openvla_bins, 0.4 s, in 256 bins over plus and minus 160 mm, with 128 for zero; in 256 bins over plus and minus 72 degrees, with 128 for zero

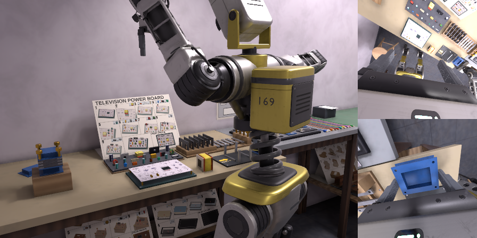R 411 137 1469, 2 98 21, 46 18 -87, 95. L -89 -253 1136, 2 98 22, 70 -17 70, 110. Base. Camera 489, -2 -98 -22

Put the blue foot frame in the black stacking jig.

127 99 122 128 128 128 199 128 128 128 128 128 128 255 128 128 128
